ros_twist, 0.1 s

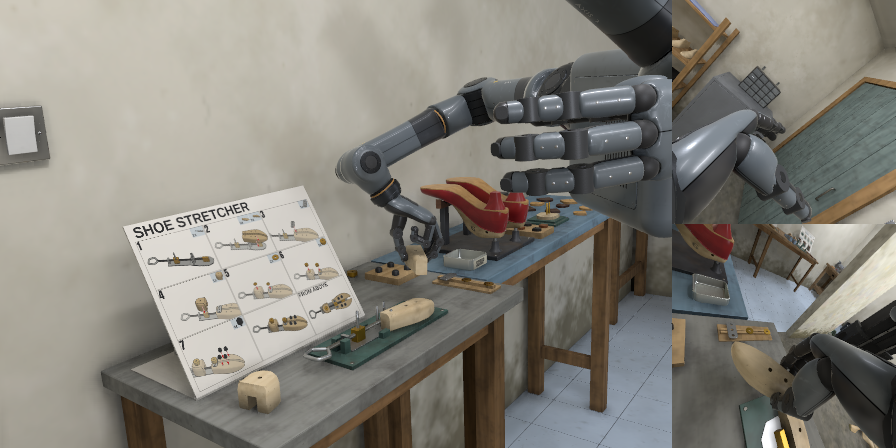R 356 -349 115, 3 -2 -100, -100 -2 -3, 28, tips 17 26 123, 26 70 124, 6 69 124, -13 42 57. L 374 424 429, 88 -48 -5, -48 -88 1, 96, tips 17 13 122, 29 -106 123, 6 -107 125, -18 -107 121. Base. Camera 532 894 465, -1 -98 -22, -100 3 -6

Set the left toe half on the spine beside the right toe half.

right_twist: {linear: {x: 0.105, y: 0.111, z: 0.000}, angular: {x: -0.04, y: 0.08, z: -0.84}}
right_gripper: {position: 0.013}
right_thumb: {thumb_x: 0.000, thumb_y: 0.000, thumb_z: 0.000}
right_index: {index_x: 0.000, index_y: 0.000, index_z: 0.000}
right_middle: {middle_x: 0.000, middle_y: 0.000, middle_z: 0.000}
right_ring: {ring_x: 0.000, ring_y: 0.000, ring_z: 0.000}
left_twist: {linear: {x: 0.000, y: 0.000, z: 0.000}, angular: {x: 0.00, y: 0.00, z: 0.00}}
left_gripper: {position: 0.096}
left_thumb: {thumb_x: 0.000, thumb_y: 0.000, thumb_z: 0.000}
left_index: {index_x: 0.000, index_y: 0.000, index_z: 0.000}
left_middle: {middle_x: 0.000, middle_y: 0.000, middle_z: 0.000}
left_ring: {ring_x: 0.000, ring_y: 0.000, ring_z: 0.000}
cmd_vel: {linear: {x: 0.000, y: 0.000}, angular: {z: 0.00}}
